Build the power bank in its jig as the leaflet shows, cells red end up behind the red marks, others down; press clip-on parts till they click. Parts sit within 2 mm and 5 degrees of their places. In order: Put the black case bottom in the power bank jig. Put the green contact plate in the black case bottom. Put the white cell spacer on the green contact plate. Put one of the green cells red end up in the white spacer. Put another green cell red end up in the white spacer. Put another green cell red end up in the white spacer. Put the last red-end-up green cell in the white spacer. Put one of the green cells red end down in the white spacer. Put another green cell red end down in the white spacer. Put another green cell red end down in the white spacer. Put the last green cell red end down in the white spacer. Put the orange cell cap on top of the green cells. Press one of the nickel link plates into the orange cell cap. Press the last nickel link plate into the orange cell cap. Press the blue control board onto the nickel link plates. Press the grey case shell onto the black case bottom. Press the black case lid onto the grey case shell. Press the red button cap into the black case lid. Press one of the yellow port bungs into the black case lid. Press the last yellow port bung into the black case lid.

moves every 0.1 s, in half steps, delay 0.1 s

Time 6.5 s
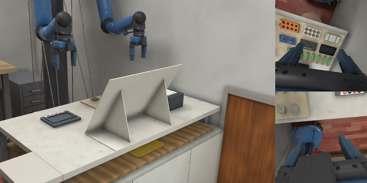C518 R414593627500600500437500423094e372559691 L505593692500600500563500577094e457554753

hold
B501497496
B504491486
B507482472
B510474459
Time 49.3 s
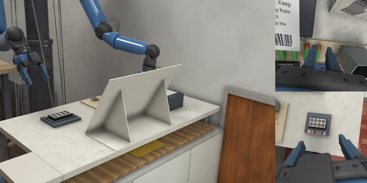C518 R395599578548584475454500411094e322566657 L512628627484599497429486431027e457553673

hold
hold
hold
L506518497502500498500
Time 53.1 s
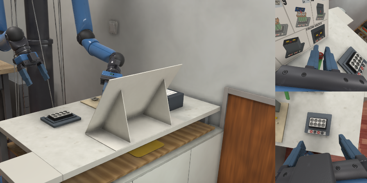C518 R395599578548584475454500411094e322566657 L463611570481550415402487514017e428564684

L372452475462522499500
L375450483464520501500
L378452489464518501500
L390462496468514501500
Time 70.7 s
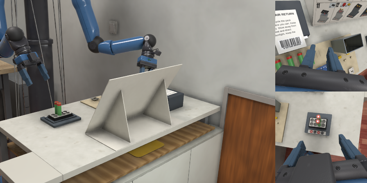C518 R395599578548584475454500411094e324577654 L521613637494587451411474464033e451571690

L599532583542470504500
L595536587542472504500
L589538588542476502500
L569538578538480499500
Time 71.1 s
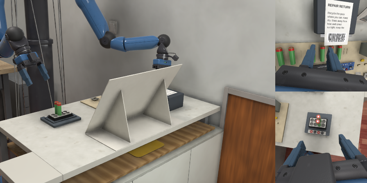C518 R395599578548584475454500411094e324577654 L542621656498598479423486438033e468562688

L551534563530486499500
L531530541520492498500
L514524521512498497500
L503514506
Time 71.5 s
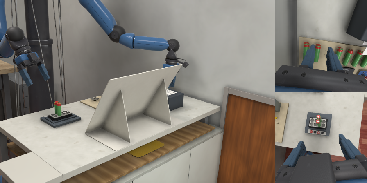C518 R395599578548584475454500411094e324577654 L552628668500600499429499429033e476556687

hold
L500498498500500500500
hold
L502502498500500500494
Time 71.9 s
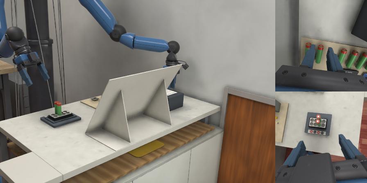C518 R395599578548584475454500411094e324577654 L552629668500600500429500430033e476556687

L507516495
L509530491
L507538493500500500504
L502536496
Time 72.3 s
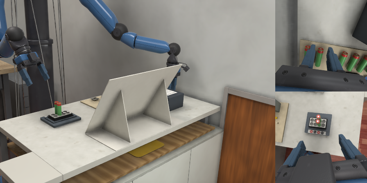C518 R395599578548584475454500411094e324577654 L554634667500600500429500430033e480552685

L500522500
hold
hold
hold
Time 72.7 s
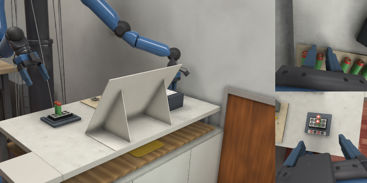C518 R395599578548584475454500411094e324577654 L554638667500600500429500430027e482550685

hold
hold
L500500500500500500473
hold
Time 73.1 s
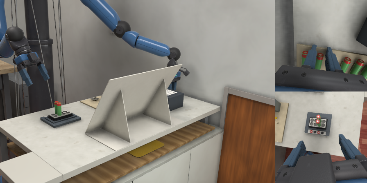C518 R395599578548584475454500411094e324577654 L554638667500600500429500430018e481550685

hold
hold
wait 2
L500478496498502500500
L497456488494502499500
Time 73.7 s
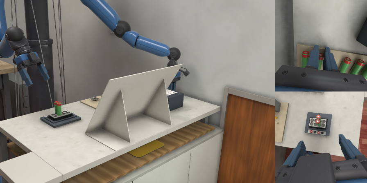C518 R395599578548584475454500411094e324577654 L554636666500600500428500430017e480551685

L482440458482506500500
L466426427470512501500
L450424409462518501500
L434428404458522500500
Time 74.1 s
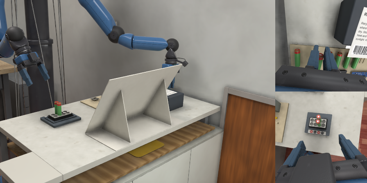C518 R395599578548584475454500411094e324577654 L548621653500598479423487438017e470560686

L422434407458526498500
L416440410460530498500
L407448413460530498500
L401454417460530498500
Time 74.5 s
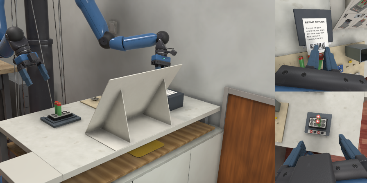C518 R395599578548584475454500411094e324577654 L529608633495587452412474461017e457568687

L395462418460528498500
L391466420460528496500
L388472424460526496500
L388476426460524498500
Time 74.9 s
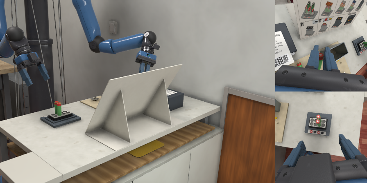C518 R395599578548584475454500411094e324577654 L506600615485570431405469489017e443574689

L386480426458524498500
L386484428458522498500
L388484428458520496500
L388484430458518496500
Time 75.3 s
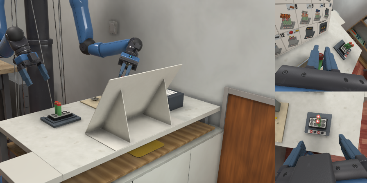C518 R395599578548584475454500411094e324577654 L481596599474547416405472514017e430577693

L386486432458516494500
L385488434460516494500
L385486436460514494500
L385488440463510493500
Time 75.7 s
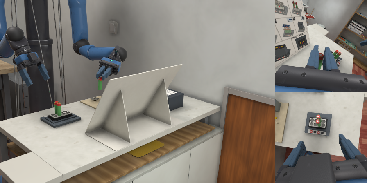C518 R395599578548584475454500411094e324577654 L455593584465522409407484532017e422578696

L385494444466508493500
L388502452470506493500
L403514463476502494500
L424524473484500497500
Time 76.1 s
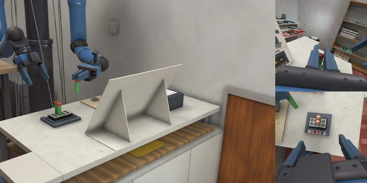C518 R395599578548584475454500411094e324577654 L432593573462503408408497538017e419579698

L455528486492500497500
L480528494496500498500
L494518497
L500508500
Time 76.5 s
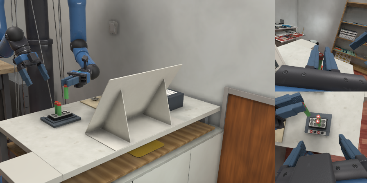C518 R395599578548584475454500411094e324577654 L425598571462500408408500538017e419579697

L500504502
hold
hold
hold
L502502500500500502500
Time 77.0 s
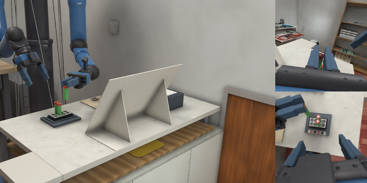C518 R395599578548584475454500411094e324577654 L425598571462500408408500538017e419579697

L504510500
L504530500
L502548500
L500556500
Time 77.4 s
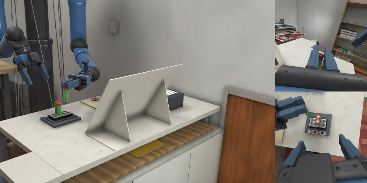C518 R395599578548584475454500411094e324577654 L426603571462500408408499538017e420578695

L500554500
L500538502
L500520500
L500512500
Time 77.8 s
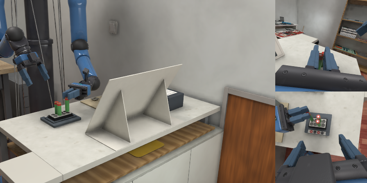C518 R395599578548584475454500411094e324577654 L426613571462500408408499538017e421578692

L498510502
hold
hold
hold
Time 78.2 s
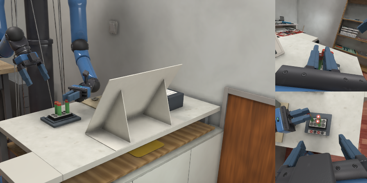C518 R395599578548584475454500411094e324577654 L426615571462500408408500538017e421578691

L500500500500500500516
hold
hold
L500498500
hold
